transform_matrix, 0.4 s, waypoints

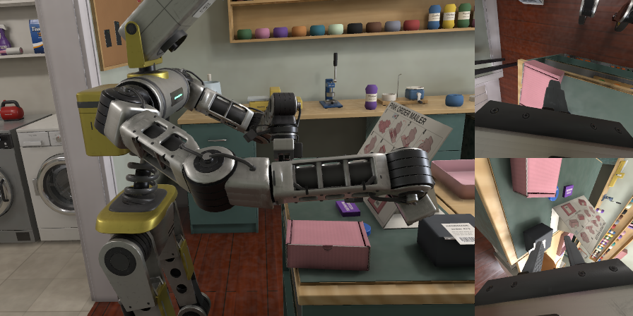R 605 -264 1056, 22 80 -56, -38 60 70, 40. L 380 -85 1007, 0 -34 -94, 0 94 -34, 0. Base. Camera 385 -996 1375, -12 95 -30, 99 11 -5
right matrix: -0.898 -0.380 0.224 0.605 -0.054 0.599 0.799 -0.264 -0.437 0.705 -0.558 1.056; gripper: 0.040
left matrix: -1.000 0.000 0.003 0.380 -0.001 0.939 -0.343 -0.085 -0.002 -0.343 -0.939 1.007; gripper: 0.000
base: 0.000 0.000 0.000

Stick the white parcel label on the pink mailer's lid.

right matrix: -0.855 0.003 0.519 0.608 0.469 0.436 0.769 -0.304 -0.224 0.900 -0.374 1.017
left matrix: -1.000 0.000 0.003 0.380 -0.001 0.940 -0.341 -0.085 -0.003 -0.341 -0.940 1.007
